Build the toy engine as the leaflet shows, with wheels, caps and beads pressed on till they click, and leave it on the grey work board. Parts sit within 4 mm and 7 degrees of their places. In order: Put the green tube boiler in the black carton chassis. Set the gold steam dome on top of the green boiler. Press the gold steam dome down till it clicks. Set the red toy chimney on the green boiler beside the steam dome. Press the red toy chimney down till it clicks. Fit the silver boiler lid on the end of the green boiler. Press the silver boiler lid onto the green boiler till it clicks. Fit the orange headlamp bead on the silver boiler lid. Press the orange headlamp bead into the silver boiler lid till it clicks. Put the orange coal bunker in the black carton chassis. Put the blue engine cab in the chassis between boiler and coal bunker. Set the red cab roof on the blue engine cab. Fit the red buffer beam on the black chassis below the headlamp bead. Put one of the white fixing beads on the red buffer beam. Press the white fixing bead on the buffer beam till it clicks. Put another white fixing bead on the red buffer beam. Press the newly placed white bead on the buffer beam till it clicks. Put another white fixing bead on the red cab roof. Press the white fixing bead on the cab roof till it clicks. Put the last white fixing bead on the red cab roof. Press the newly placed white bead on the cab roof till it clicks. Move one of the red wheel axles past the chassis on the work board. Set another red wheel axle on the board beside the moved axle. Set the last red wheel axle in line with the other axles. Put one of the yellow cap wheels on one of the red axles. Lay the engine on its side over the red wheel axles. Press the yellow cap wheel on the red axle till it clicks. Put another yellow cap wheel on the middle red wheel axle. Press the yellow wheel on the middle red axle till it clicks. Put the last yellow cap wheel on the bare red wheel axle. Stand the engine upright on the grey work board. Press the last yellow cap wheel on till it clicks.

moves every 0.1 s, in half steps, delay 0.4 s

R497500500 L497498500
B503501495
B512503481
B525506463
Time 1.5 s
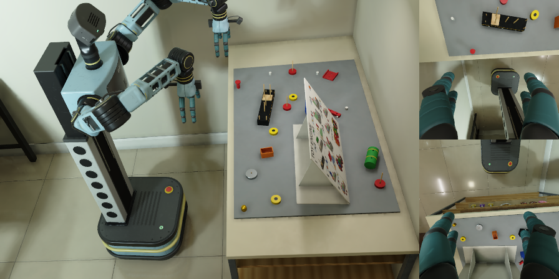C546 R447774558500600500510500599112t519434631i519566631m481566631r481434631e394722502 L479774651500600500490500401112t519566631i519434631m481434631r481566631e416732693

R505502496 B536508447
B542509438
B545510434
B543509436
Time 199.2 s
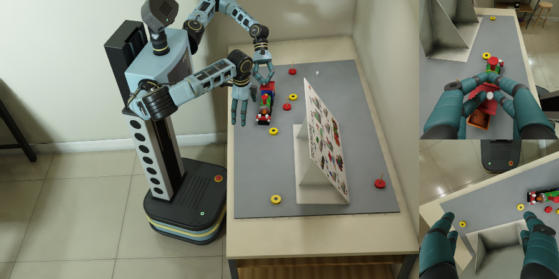C546 R495781555500600500537500593112t519434631i519566631m481566631r481434631e430729516 L520818638502564424400500497000t519505631i519491630m481489631r481514631e470768737

hold
hold
hold
Lt500500499i500502499m500503499r500496499
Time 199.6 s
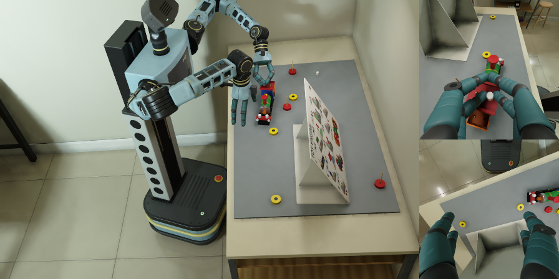C546 R496781555500600500537500593112t519434631i519566631m481566631r481434631e430729516 L520819638502564424400500497000t519505631i519491630m481489631r481514631e470768737

Lt500506500i500496500m500499499r500499499
Lt500512501i500491501m500495500r500502500
Lt500513501i500490501m500494500r500503500
Li500493501m500494501
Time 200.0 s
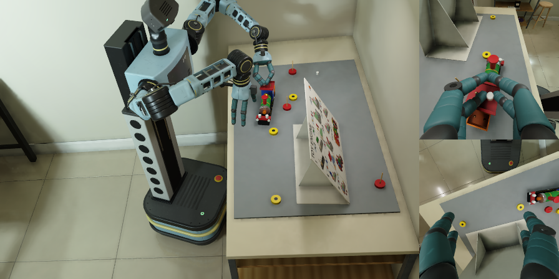C546 R496781555500600500537500593112t519434631i519566631m481566631r481434631e430729516 L520819638502564424400500497000t519505631i519491630m481490631r481514631e470768737

Lt500504500m500497501
hold
Lt500499500
hold
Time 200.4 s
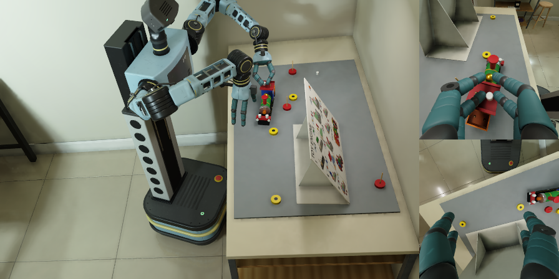C546 R495781555500600500537500593112t519434631i519566631m481566631r481434631e430729516 L520819638502564424400500497013t519514631i519485631m481486630r481515631e470768737

Li500501500
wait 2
L498490499
L498484499t500495500i500505500m500506500r500495500
L497478498499498502500
L497480498t500495500i500505500m500506500
L497484498t500495500i500505500m500506500r500495500
Lt500495500i500505500m500506500r500495500
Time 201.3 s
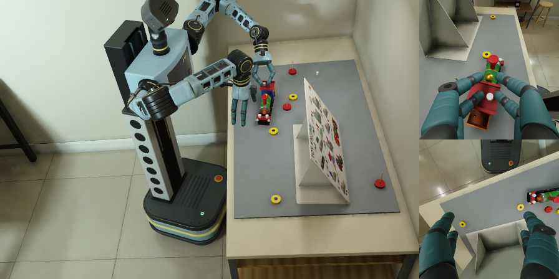C546 R496781555500600500537500593112t519434631i519566631m481566631r481434631e430729516 L520819638502564424400500497018t519517631i519483631m481483631r481517631e470768737

Lt500495500i500505500m500506500
Lt500495500i500505500m500505500r500495500
Lt500496500i500505500r500495500
Lt500495498i500506498m500507497r500494498
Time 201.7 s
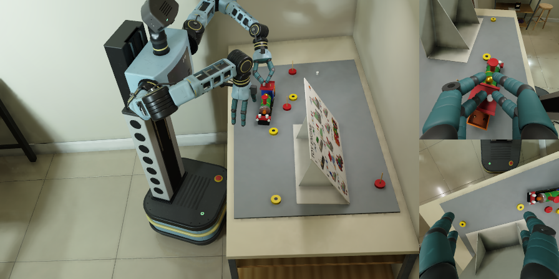C546 R495781555500600500537500593112t519434631i519566631m481566631r481434631e430729516 L520816638503564423400499496008t519512631i519488631m481489631r481512631e469768738

L498504499t500484491i500523487m500524486r500477487
L498506499t500489495i500516492m500517491r500484492
L497512498t500496499i500506498m500506498r500494498
L497514498t500498499i500505498m500505498r500496498
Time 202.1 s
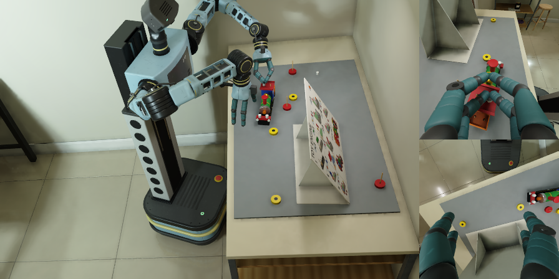C546 R496781555500600500537500593112t519434631i519566631m481566631r481434631e430729516 L520816638503564423400499496000t519506632i519493632m481494632r481507632e469768738

L497516498i500504498
L497518498m500505497
L498520496r500496498
L498522499
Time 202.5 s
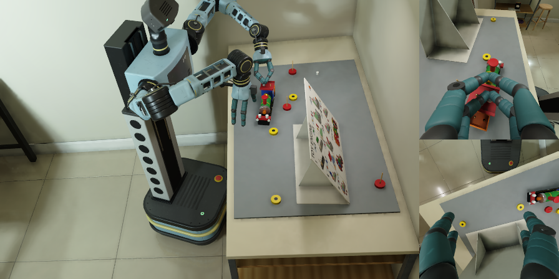C546 R496781555500600500537500593112t519434631i519566631m481566631r481434631e430729516 L520817638503564423400499496000t519505631i519493631m481495632r481507631e470768738

L498520499t500498499m500505498r500497499
hold
Lm500505498
L500518500r500498500
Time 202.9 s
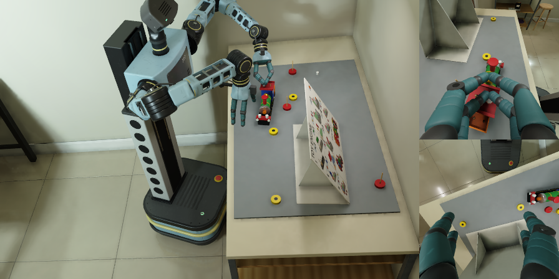C546 R495781555500600500537500593112t519434631i519566631m481566631r481434631e430729516 L520818637503564423400500496000t519506631i519493631m481494631r481506630e470768737

Li500504498
hold
Lm500505498r500499500
hold
L500514500
L500506500t500498499
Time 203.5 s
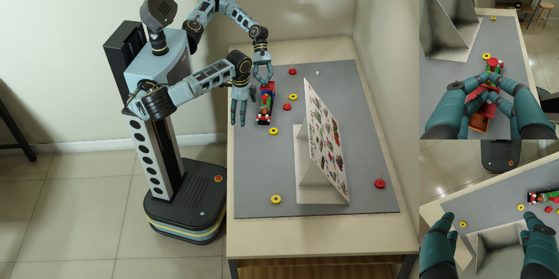C546 R495781555500600500537500593112t519434631i519566631m481566631r481434631e430729516 L520818637503564423400500496000t519506631i519493631m481493631r481506629e470768737

L502494501502498501500m500504498
L506478505503494502500
L519468514507484500500t500500499i500502498m500502499r500501500
L540468527512470501500t500507500i500494500m500493500r500507501
L562480541517460500500t500515500i500486500m500484501r500515501
L583498552520452503500t500516501i500484501m500482501r500516501
